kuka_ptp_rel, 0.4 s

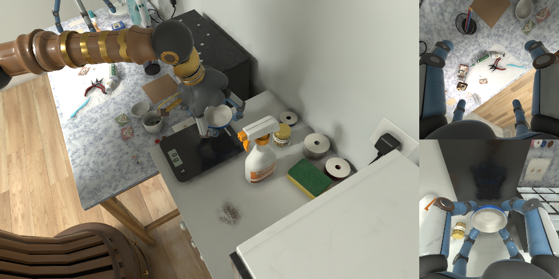R joints -55 85 88 90 105 80 99, 814 -91 93, 27 2 -96, 67 72 20, 79, tips 0 -51 179, 50 0 179, 0 48 179, -48 0 179. L joints 79 83 -79 94 -97 101 -77, 614 622 138, 0 0 -100, 0 -100 0, 195, tips 0 110 179, 110 0 179, 0 -110 179, -110 0 179. Torso joints 371. Camera 614 -551 668, 19 56 -80, 87 -47 -12

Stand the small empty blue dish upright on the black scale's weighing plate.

R: PTP_REL {A1 -4.65, A2 -1.33, A3 2.31, A4 9.31, A5 2.28, A6 -0.35, A7 -5.03}
R: GRIP(64.1)
L: PTP_REL {A1 -0.12, A2 0.00, A3 -0.04, A4 -0.14, A5 -0.03, A6 -0.02, A7 -0.01}
